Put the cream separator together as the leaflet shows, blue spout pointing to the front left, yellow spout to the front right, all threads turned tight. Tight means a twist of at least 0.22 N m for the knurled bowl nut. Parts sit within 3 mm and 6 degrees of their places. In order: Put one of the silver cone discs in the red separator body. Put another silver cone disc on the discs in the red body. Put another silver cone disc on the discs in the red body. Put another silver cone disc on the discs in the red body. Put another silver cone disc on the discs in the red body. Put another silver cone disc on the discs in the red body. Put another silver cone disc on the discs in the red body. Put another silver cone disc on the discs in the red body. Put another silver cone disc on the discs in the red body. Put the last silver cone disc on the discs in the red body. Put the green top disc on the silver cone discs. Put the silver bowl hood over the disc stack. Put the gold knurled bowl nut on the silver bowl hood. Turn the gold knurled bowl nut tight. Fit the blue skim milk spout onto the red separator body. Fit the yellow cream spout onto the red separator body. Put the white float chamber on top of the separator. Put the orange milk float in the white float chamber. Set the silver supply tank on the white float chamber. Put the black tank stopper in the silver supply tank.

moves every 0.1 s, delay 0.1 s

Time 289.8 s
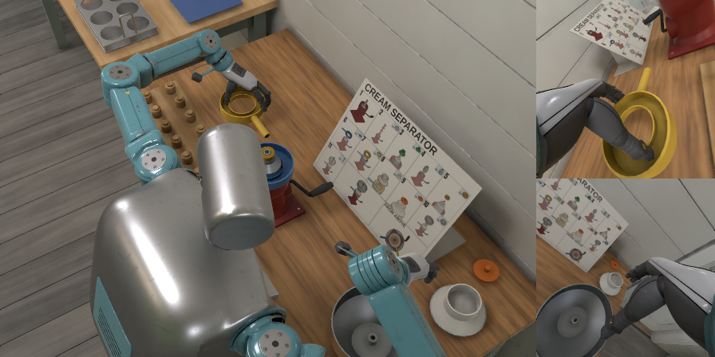C553 R563766386500600500586500551096t515488623i521606624m504606625e569755317 L484810557508600498405508531096t520514622i522399625m504401625e406758520

L520458472500507500500
L520458471499507500500
L518458471499507500500
L516459470500507500500
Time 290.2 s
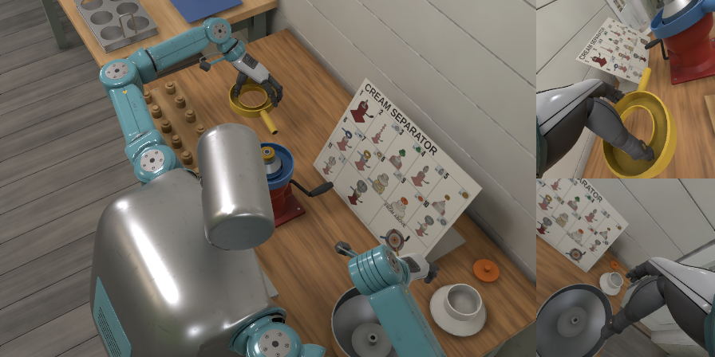C553 R563766386500600500586500551096t515488623i521606624m504606625e569755317 L493790543508600497409508541096t520514622i522399625m504401625e409756522

L516460468500508500500
L515463464499508500500
L514467460499509500500e512489504
Re499498498 L512472457499510500500e511487503
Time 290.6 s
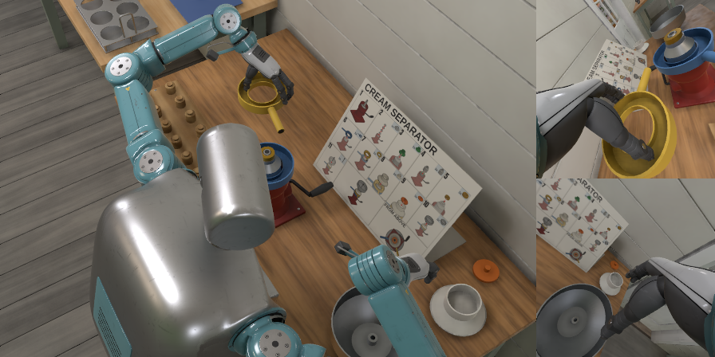C553 R563766386500600500586500551096t515488623i521606624m504606625e569755317 L499774528507600496414508551096t520514622i522399625m504400625e414752523

L510476454499510500500
L507482451500510500500
L504488448500511500500
L500491447499511500500
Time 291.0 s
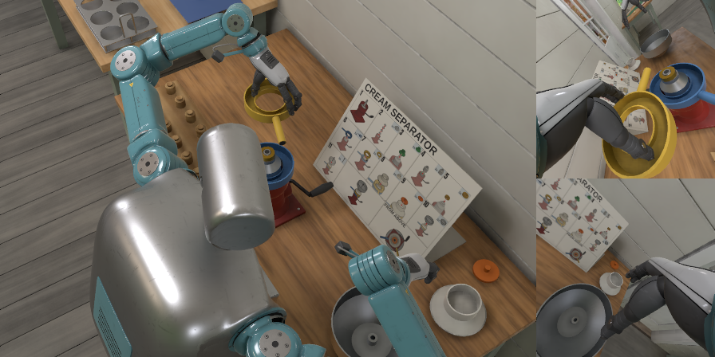C553 R563766386500600500586500551096t515488623i521606624m504606625e569755317 L502766508506600496423508563096t520514622i522399625m504400625e418748524

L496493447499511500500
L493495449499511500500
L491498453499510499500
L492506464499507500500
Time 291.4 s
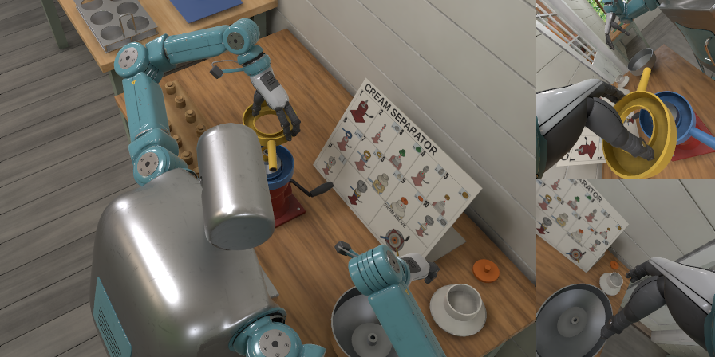C553 R563766386500600500586500551096t515488623i521606624m504606625e569755317 L500764489505600495433508573096t520514622i522399625m504400625e420746524

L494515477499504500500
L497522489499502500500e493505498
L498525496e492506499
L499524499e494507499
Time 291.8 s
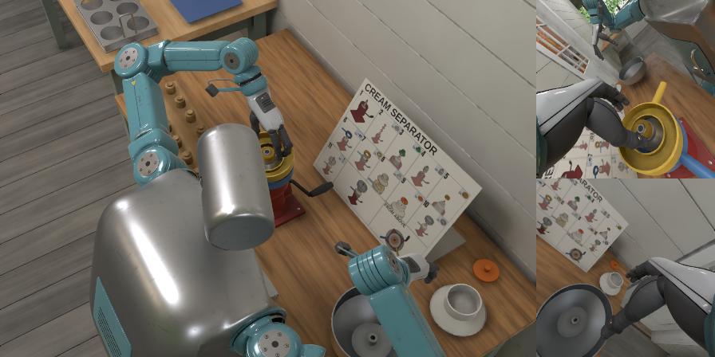C553 R563766386500600500586500551096t515488623i521606624m504606625e569755317 L498771480505600494437508577067t518496625i522414628m505415625e418748524

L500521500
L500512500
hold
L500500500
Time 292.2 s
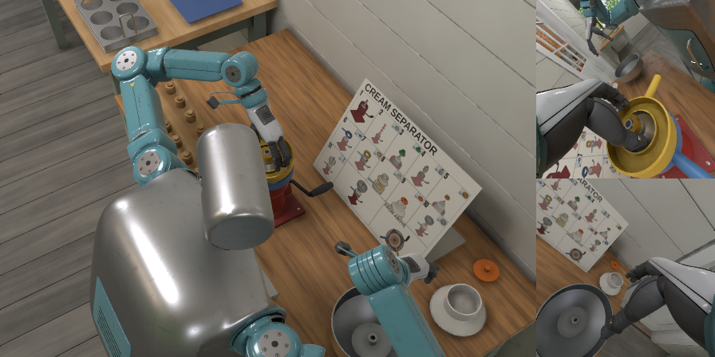C553 R563766386500600500586500551096t515488623i521606624m504606625e569755317 L498778480505600493437508577066t518495625i522414628m505415625e417749524

hold
L500499500500501500500t497505500i499492498m500491501
L500495500501501500500t497510500i499487498m500485501
L500491500502502500500t498514499i500484498m500482500
L499492499505504500500t499516496i500483496m500483498
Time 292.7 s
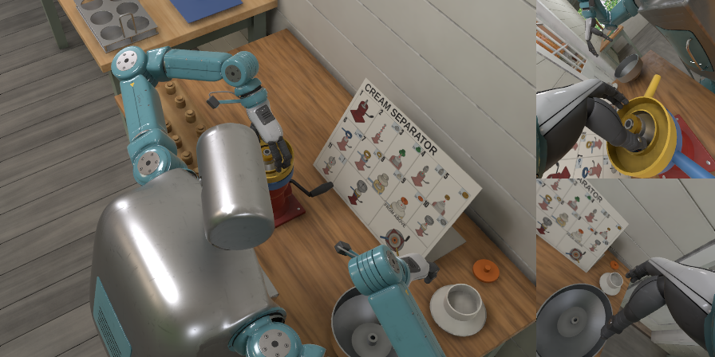C553 R563766386500600500586500551096t515488623i521606624m504606625e569755317 L498776480505600494438508578084t515503625i521404626m505404626e418749524

L499496499507506501500
L499498498506506501500
L499499499505505501500t500502499i500496498
Lt501501500
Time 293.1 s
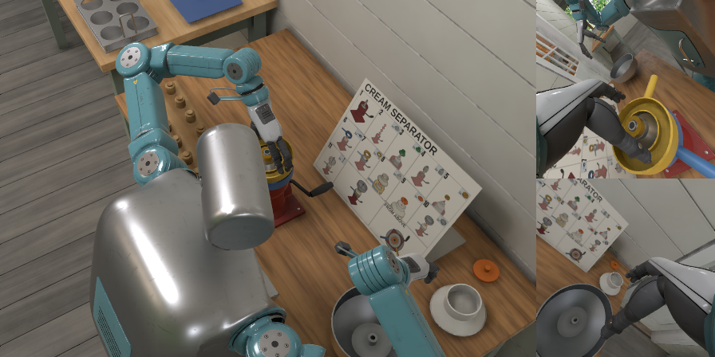C553 R563766386500600500586500551096t515488623i521606624m504606625e569755317 L497775479504600502444501583096t515516621i521394624m504390624e421746525

Lt502500500
Lt500500499
hold
L500501500t499500500
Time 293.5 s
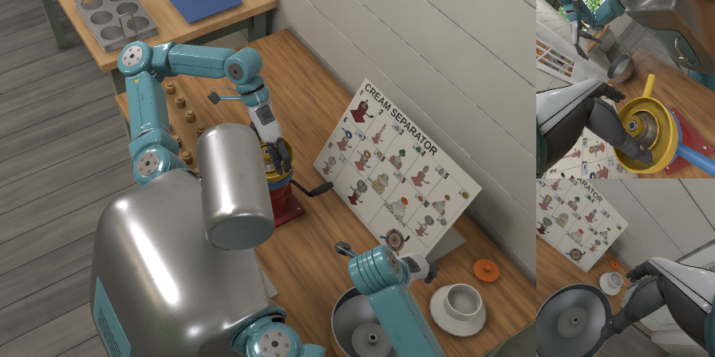C553 R563766386500600500586500551096t515488623i521606624m504606625e569755317 L497775479504600504445499584096t516516621i521394624m504390624e421746525

L500506500
L501512500
L501514500
L500513500
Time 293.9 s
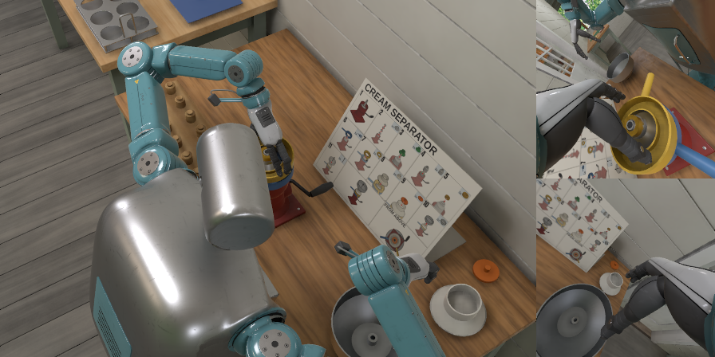C553 R563766386500600500586500551096t515488623i521606624m504606625e569755317 L497778479504600504445499584096t515516621i521394624m504390624e421747525

L500511500
L500510500i501493497
Li501493496
L500503501i501493496
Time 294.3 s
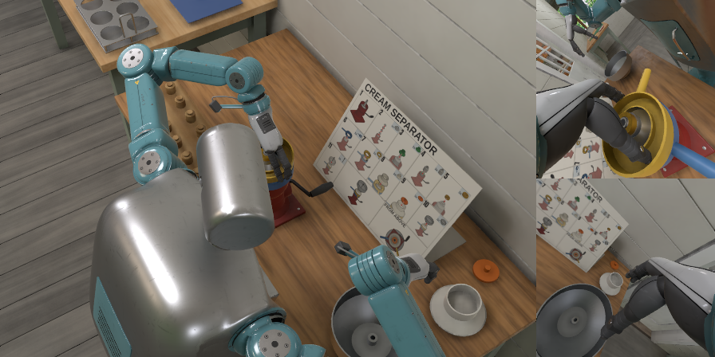C553 R563766386500600500586500551096t515488623i521606624m504606625e569755317 L498782479504600504445499584096t515516621i521391623m504390624e420749525

hold
Li500495496
Lt502488503i500503501m500509501
Lt502487503i500504502m500517502
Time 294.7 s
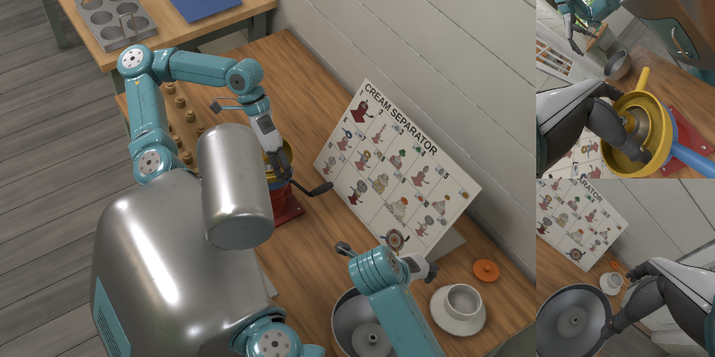C553 R563766386500600500586500551096t515488623i521606624m504606625e569755317 L498782479504600504445499583096t516513622i521391623m504395624e420749525

Lt502485503i501505502m500517501
L500501500t502484503m499517501
Lt502481503i502503501m499517500
Li502502500m499517500
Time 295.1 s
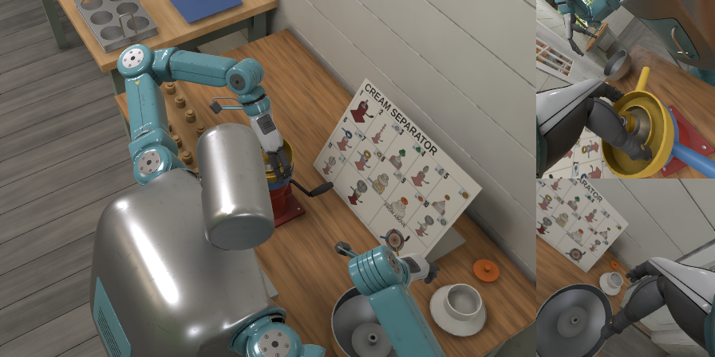C553 R563766386500600500586500551096t515488623i521606624m504606625e569755317 L498782479504600504445499584096t518513622i522392623m503398625e420749525

hold
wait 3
L500498500499499499500
L500494500498498499500
L500492501495496499500
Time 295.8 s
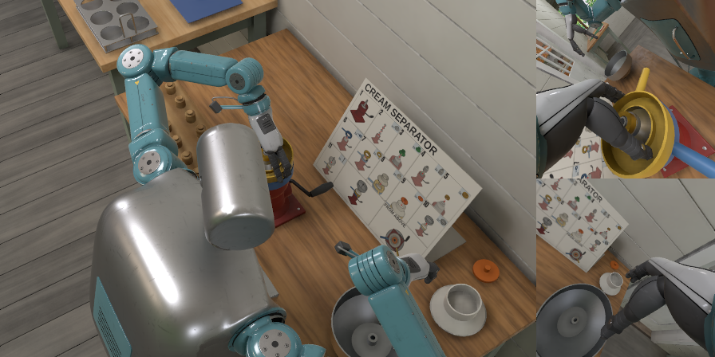C553 R563766386500600500586500551096t515488623i521606624m504606625e569755317 L498781479505600502444501583096t519513622i523393624m503399625e420749525

L500492501494495499500
L500494501494495499500
L501495500495496499500
hold
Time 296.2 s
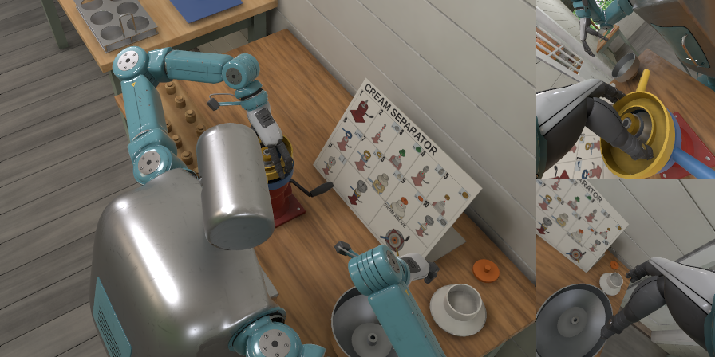C553 R563766386500600500586500551096t515488623i521606624m504606625e569755317 L498778479506600494438509578096t519513622i523393624m503399625e417750524

L500499500499499500500
hold
hold
hold
L501501500499501502500
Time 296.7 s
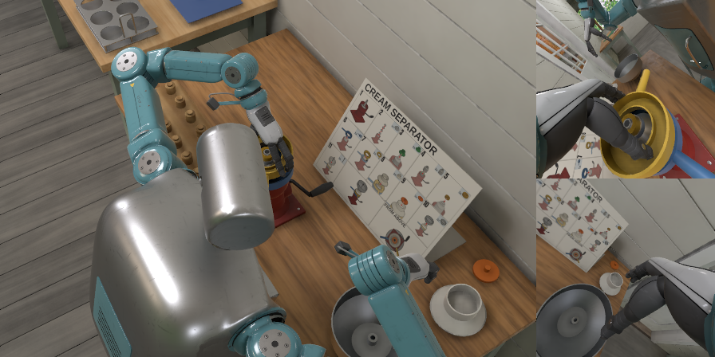C553 R563766386500600500586500551096t515488623i521606624m504606625e569755317 L498778479506600494438509578096t519513622i523393624m503399625e417750524

L501503499497502504500
L501506499497503504500
L501508500498502503500
L501508500499501502500
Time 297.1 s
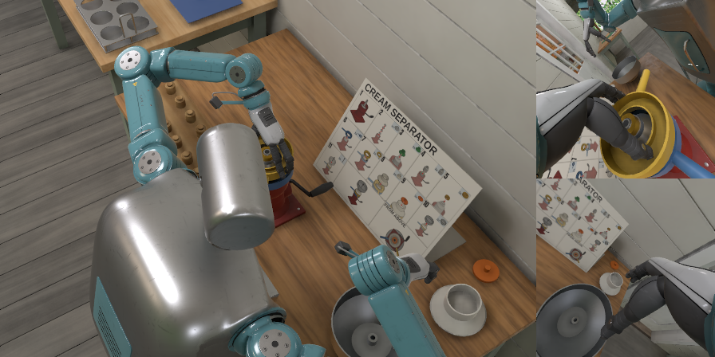C553 R563766386500600500586500551096t515488623i521606624m504606625e569755317 L498780479501600490440508579096t519513622i523393624m503399625e419750525

L501506500
L500503500
hold
hold
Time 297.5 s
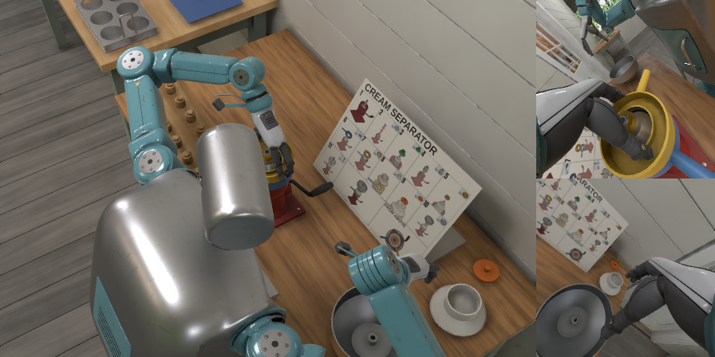C553 R563766386500600500586500551096t515488623i521606624m504606625e569755317 L498782479500599490440508580096t519513622i523393624m503399625e419750525

hold
L500500500t500490502i500502501m500508500
L500498500t500500501i500499500m500501500
L500489500t500501499m500499500
Re500499500 L501479501t500501499i500497499m500498500e504490500
Re501502502 L505472504t500502498i500496498m500498500
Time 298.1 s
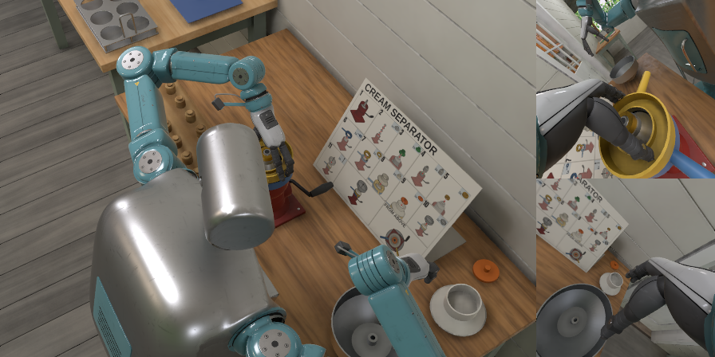C553 R563766386500600500586500551096t515488623i521606624m504606625e569755317 L498778479500599490440508580096t520515621i523393624m503397625e420749525

L511471510501500500500m500498500
L521477520503500500500t498501499m501494499
L530485529505500500500t497500500i499497498m501493498
L535490533505500500500t497499501
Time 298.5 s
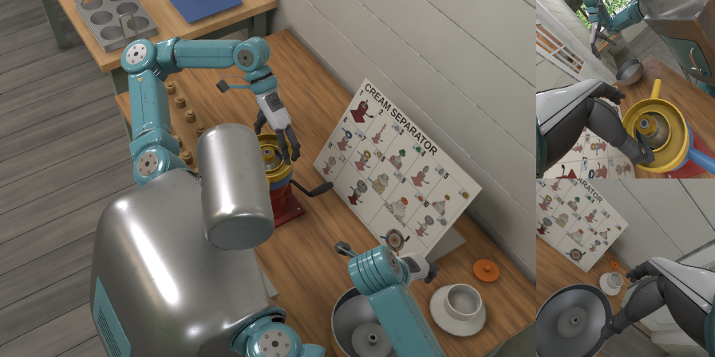C553 R562766386500600500586499551096t515488623i521606624m504606625e569755317 L505769485500600492440506580096t518517620i522393624m503393624e428743526

L534492532505500500500m501498499
L527495525505500500500t499500501
L519497517
L510498509t499500500
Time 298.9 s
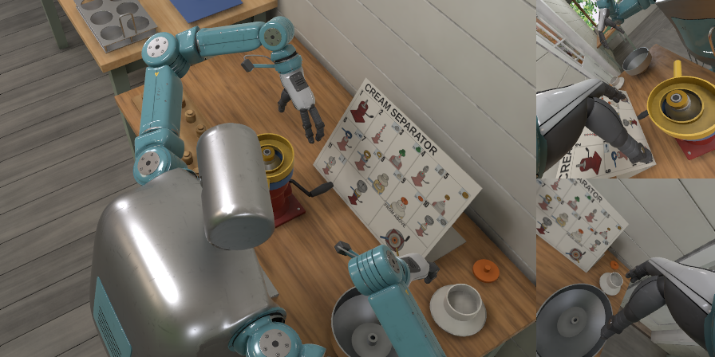C553 R563766386500600500586500551096t515488623i521606624m504606625e569755317 L518766498500600499440501580096t516516621i521393624m504389623e439740526

hold
L501500501501500500500i500496498
L500500500
hold
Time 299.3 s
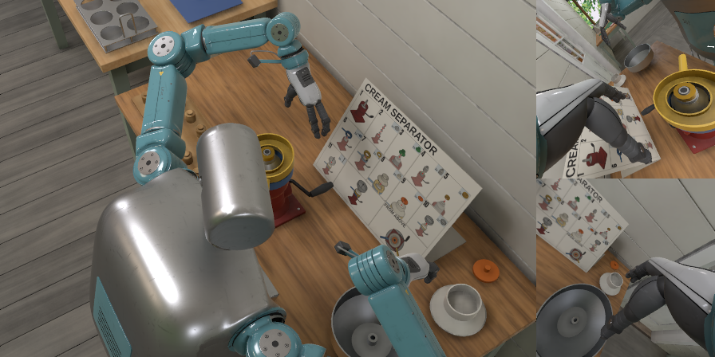C553 R563766386500600500586500551096t515488623i521606624m504606625e569755317 L519766499500600500440500580096t515516621i521393624m504389623e440739526

R499496500 L499496499
R499490499e498492500 L499490499500500499500e502501500
R499483499e495486498 L499483499e504499500
R498478499500500499500e493481498 L499478500e505494498
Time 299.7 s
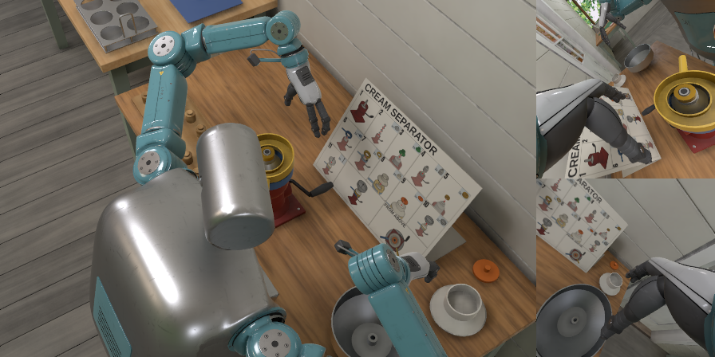C553 R563763385500600500586500551096t515488623i521606624m504606625e568752317 L519763499501600500440500580096t515516621i521394624m504389623e441739526

R499475500e494479499 L499474500501500500500e506489496
R500473500e494477500 L500472500e506487496
R500473500e494478500 L500474500e506486495
R499476500e494479499 L500477500500500500500e504486495
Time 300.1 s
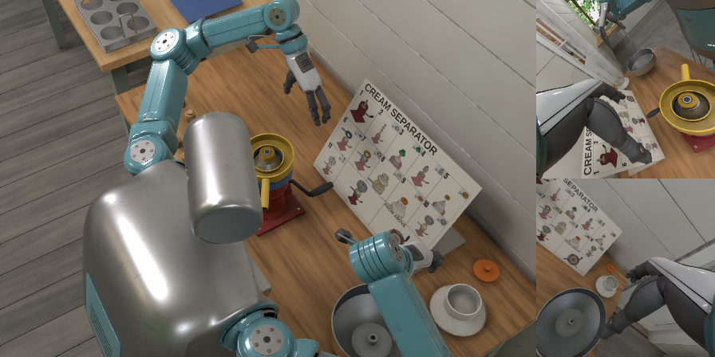C553 R562751385501600500586499551096t515488623i521606624m504606625e566742318 L518751499501600501440500580096t515516621i521394624m504389623e444734524

R500477500e493479498 L500477500e503484495
R500477500e493479497 L500477500e503483495
R500477500501500500500e494479498 L500477500e503483494
R500479501e494481498 L500480500e503485495
